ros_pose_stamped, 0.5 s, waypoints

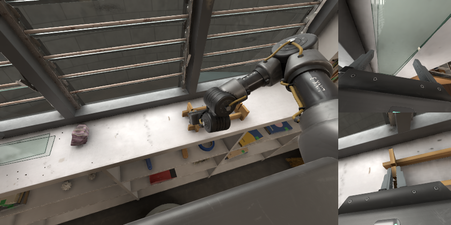R 510 -255 70, 74 0 -67, 0 -100 0, 11. L 567 705 34, -1 50 -87, -100 -2 0, 108. Base. Camera 123 -20 614, 61 -17 -78, -27 -96 0
right_pose: {position: {x: 0.5101, y: -0.2548, z: 0.0704}, orientation: {x: -0.914, y: -0.002, z: -0.406, w: 0.000}}
right_gripper: {position: 0.0111}
left_pose: {position: {x: 0.5666, y: 0.7052, z: 0.0338}, orientation: {x: -0.692, y: 0.675, z: 0.183, w: 0.180}}
left_gripper: {position: 0.1082}
base: {forward: 0.0000, left: 0.0000, turn_left: 0.000}

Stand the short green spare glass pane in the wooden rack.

right_pose: {position: {x: 0.4966, y: -0.2542, z: 0.0854}, orientation: {x: -0.914, y: -0.001, z: -0.407, w: 0.000}}
right_gripper: {position: 0.0401}
left_pose: {position: {x: 0.5674, y: 0.7071, z: 0.0221}, orientation: {x: -0.692, y: 0.675, z: 0.183, w: 0.180}}
